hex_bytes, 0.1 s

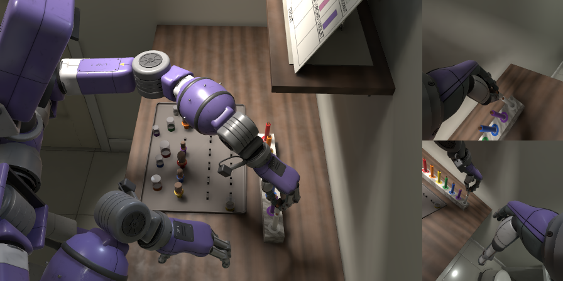R -44 793 376, 0 100 0, 99 0 13, 96, tips 15 -12 123, 21 106 124, 4 106 125, -13 107 122. L 153 896 557, 8 100 -1, -90 8 43, 6, tips 15 -35 125, 24 -56 125, 7 -56 125, -10 -43 56. Base. Camera 1055, -1 77 64, 100 1 0

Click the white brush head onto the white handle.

800800800800800800000800800800800800800800800800800800800800805830800800800FFF800800800800800800800800800800800800800800800
